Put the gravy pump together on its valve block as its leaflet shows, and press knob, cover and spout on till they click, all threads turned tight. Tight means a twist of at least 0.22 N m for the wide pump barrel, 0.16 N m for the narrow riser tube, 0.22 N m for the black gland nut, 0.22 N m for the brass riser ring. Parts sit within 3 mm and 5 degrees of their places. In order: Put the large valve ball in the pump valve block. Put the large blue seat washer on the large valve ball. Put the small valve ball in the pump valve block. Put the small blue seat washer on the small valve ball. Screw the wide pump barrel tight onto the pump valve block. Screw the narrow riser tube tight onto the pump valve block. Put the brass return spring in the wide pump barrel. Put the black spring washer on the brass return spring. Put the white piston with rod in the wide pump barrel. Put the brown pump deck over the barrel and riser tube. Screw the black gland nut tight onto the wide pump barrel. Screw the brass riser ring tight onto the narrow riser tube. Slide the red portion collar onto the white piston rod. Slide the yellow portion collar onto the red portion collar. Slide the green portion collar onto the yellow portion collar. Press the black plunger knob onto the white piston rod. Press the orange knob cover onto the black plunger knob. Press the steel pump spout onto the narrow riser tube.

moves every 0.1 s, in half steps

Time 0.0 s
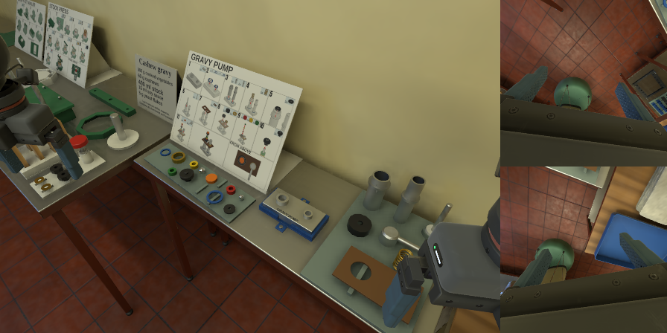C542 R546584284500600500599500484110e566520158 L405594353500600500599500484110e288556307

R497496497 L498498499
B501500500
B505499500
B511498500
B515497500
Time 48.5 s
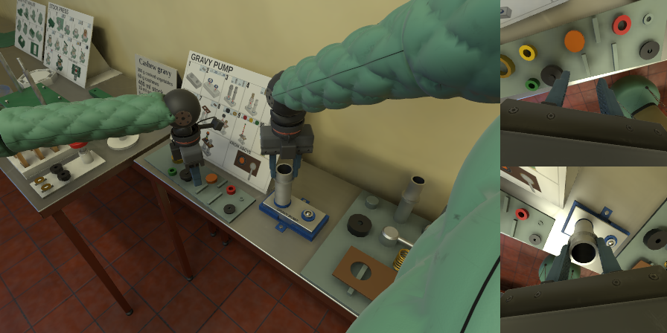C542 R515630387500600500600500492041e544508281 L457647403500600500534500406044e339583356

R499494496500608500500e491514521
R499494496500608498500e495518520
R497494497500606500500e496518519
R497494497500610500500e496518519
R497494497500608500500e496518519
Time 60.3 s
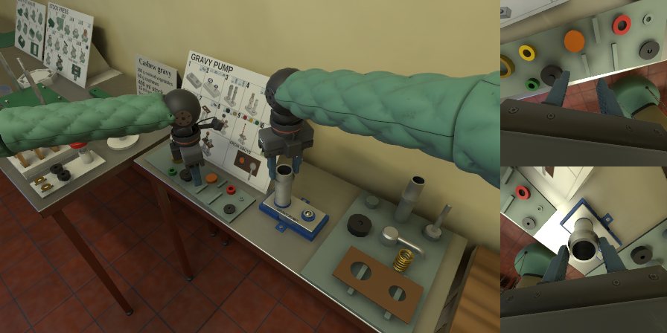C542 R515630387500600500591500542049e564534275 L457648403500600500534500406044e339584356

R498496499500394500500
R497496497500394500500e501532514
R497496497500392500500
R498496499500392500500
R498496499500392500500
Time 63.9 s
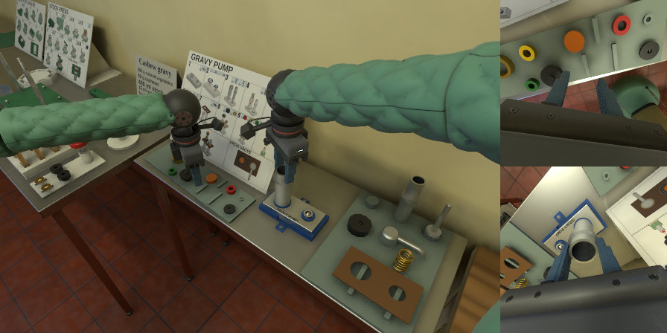C542 R515630387500600500471499596041e558525277 L457648403500600500534500406044e339584356

R497496497500610498500
R497496497500608500500
R497496497498610500500
R497496497498608500500
R497496497500610500500
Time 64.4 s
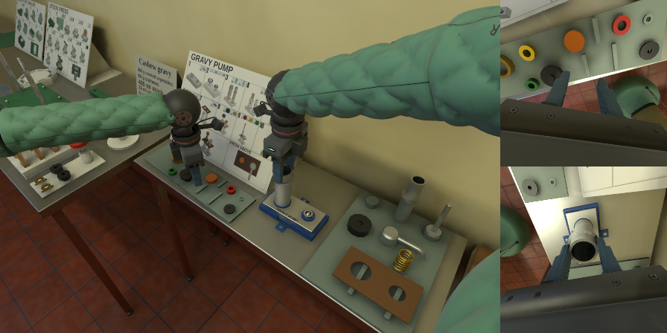C542 R515630387500600501568500574041e552516278 L457648403500600500534500406044e339584356

R497496497498610500500
R497496497498610500500e452474532
R497496497498606499500e456480531
R497494497498608499500e478502526
R497494497500610500500e491514521
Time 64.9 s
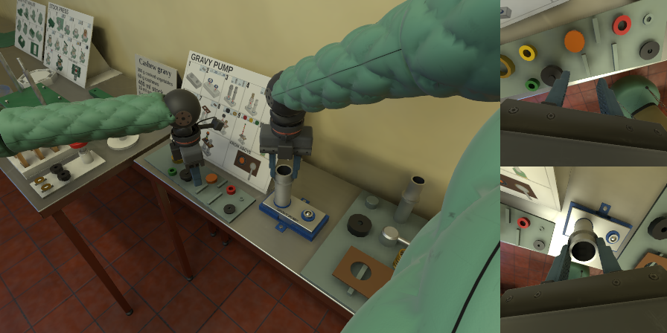C542 R515630387500600500599500488041e544507281 L457648403500600500534500406044e339584356

R497494497500608500500e495516520
R497494497500610500500e496518519
R497494497500608500500e496520519
R497494497500608500500e496520519
R497494497500608500500e498520519
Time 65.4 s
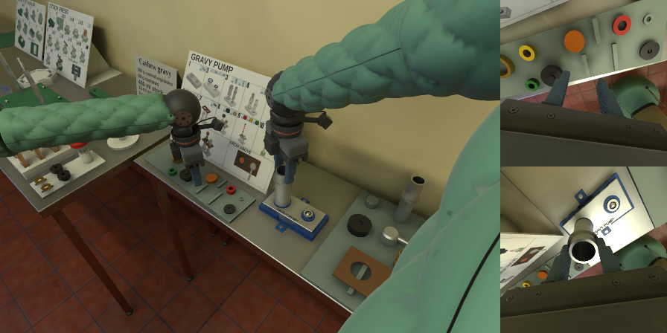C542 R515630387500600500540500409041e543507281 L457648403500600500534500406044e339584356

R497494497500592500500e502524518
R497494497500560500500e510532516
R497494497500532500500e512534516
R497494497500512500500
hold
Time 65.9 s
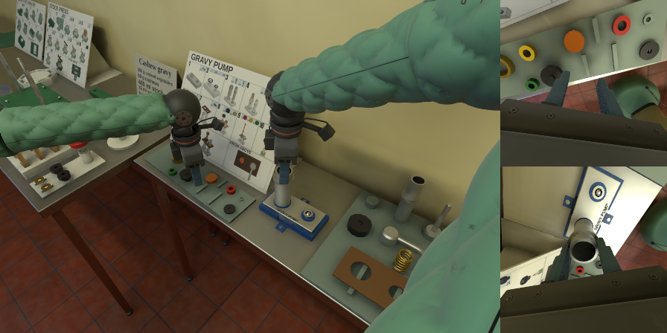C542 R515630387500600500491500400041e546509280 L457648403500600500534500406044e338583356

hold
R497494497500516500500e506528517
R497494497500532500500e514536515
R498494499500536500500e515540513
R498494499500536500500e513538513
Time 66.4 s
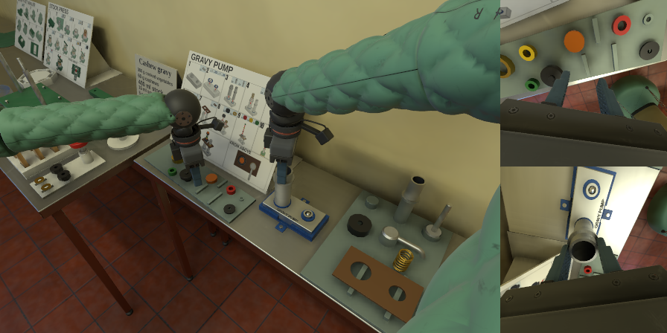C542 R515630387500600500471500404041e549512280 L457648403500600500534500406044e339583356

R497494497500524500500
R497494497500510500500
hold
hold
R499494496500524500500e510534514
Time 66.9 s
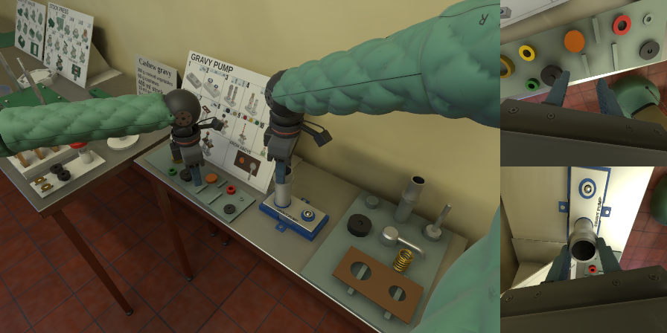C542 R515630387500600500462500407042e550514279 L457648403500600500534500406044e338583356

R499494496500544500500e510534514
R499494496500552500500
R497496497500550500500
R497496497500530500500
R497496497
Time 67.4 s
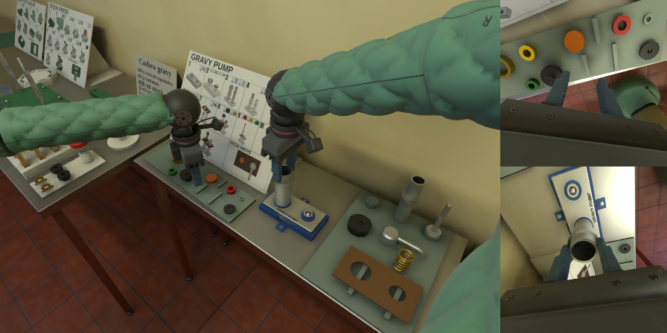C542 R515630387500600500432500427042e551514279 L457648403500600500534500406044e338583356

R497496497500504500500
hold
R497496497500502500510
hold
hold
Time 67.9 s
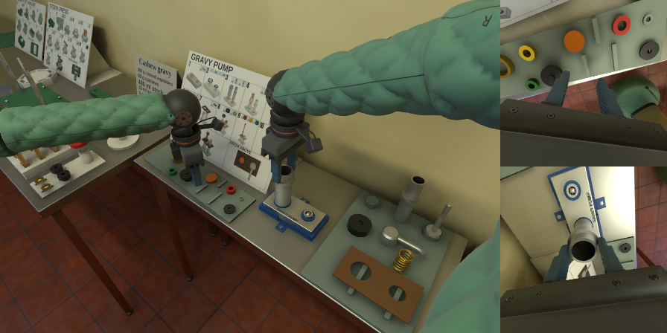C542 R515630387500600500431500427052e550514279 L457648403500600500534500406044e339584356

hold
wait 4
R500496498
hold
hold
hold
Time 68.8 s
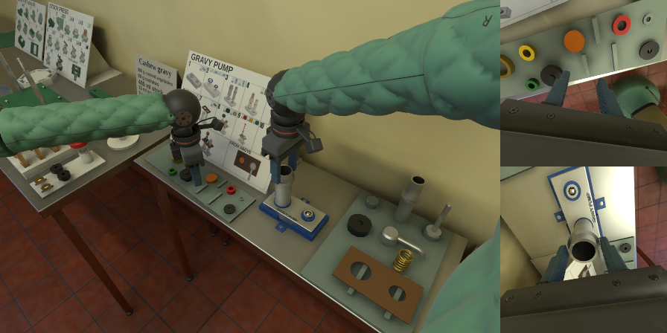C542 R515630387500600500431500428052e550514279 L457648403500600500534500406044e339584356

R498478499
R501456498
R513428495
R527410491500494498500
R545424489500466500500
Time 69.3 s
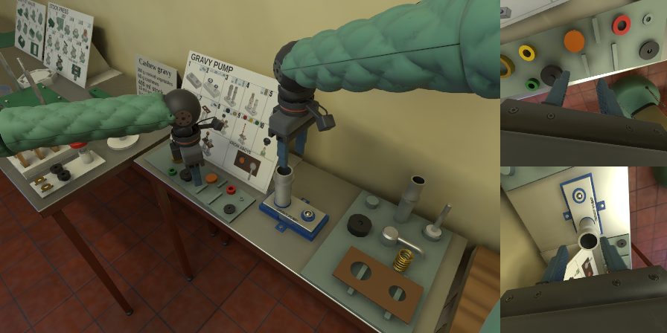C542 R519614386500600500435501424052e552509273 L457647403500600500534500406044e339583356

R559448490500434500500
R577474487500414500500
R589488485500404500500
R592502482498406499500e545564483
R598508480500406498500
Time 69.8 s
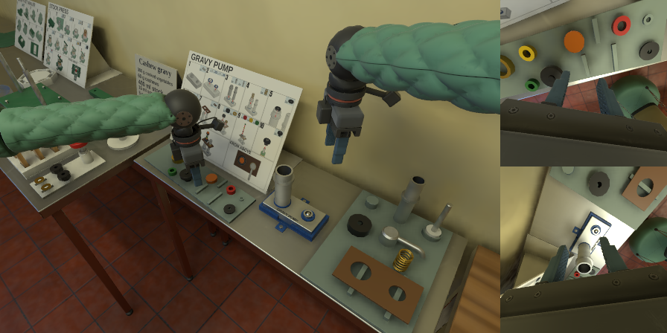C542 R543611382500600500513500401052e566519262 L457648403500600500534500406044e339584356

R596512481500408500500
R598512480500408500500
R601514482500420498500
R604514481500438498500
R604514481500464500500
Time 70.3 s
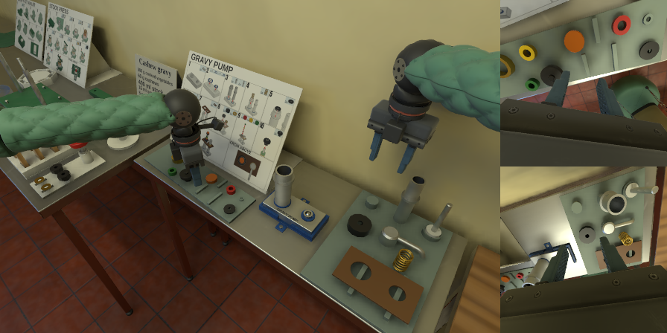C542 R572616377500600500575500434052e576532252 L457648403500600500534500406044e338584356

R597514483e503518505
R576510484e496504515
R551502490
R525498494
R509498496500500498500
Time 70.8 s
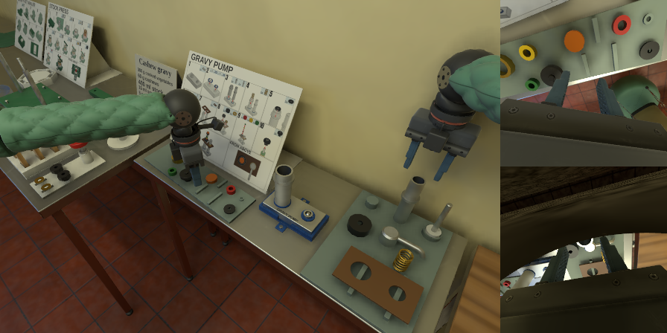C542 R588618374499600500577500436052e578533250 L457648403500600500534500406044e338584356

hold
hold
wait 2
R495494497
R495492497
hold
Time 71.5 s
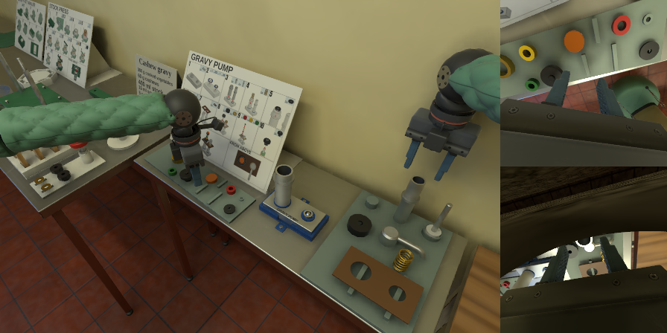C542 R588618374500600500577500436052e577533250 L457648403500600500534500406044e338584356

hold
hold
R497510497500500500495e493522522
R499524496
R500532498
R498530499
